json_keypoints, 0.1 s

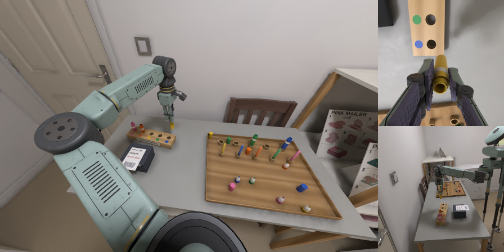R 733 169 180, 0 0 -100, 99 -16 0, 20. Base. Camera 239 11 580, 73 10 -67, 13 -99 0
{"arm": {"points": [733.1, 169.6, 300.0, 713.7, 172.2, 180.0, 753.0, 165.8, 180.1]}, "base": [0.0, 0.0, 0.000]}

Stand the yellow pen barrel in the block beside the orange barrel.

{"arm": {"points": [732.3, 221.4, 307.2, 715.2, 224.0, 187.2, 750.0, 218.4, 187.3]}}
